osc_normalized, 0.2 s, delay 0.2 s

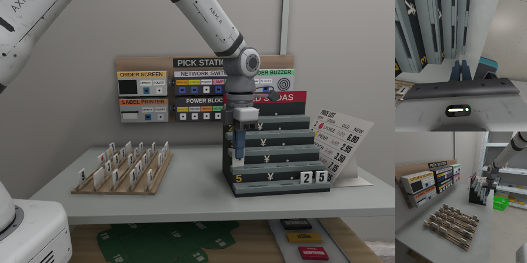R 427 -410 119, -1 1 -100, -92 -40 0, 4. Camera -226 -404 337, 96 15 -24, 15 -99 -1

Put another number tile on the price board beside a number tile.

[0.044, -0.264, -0.089, 0.008, 0.006, -0.058, 1.00]
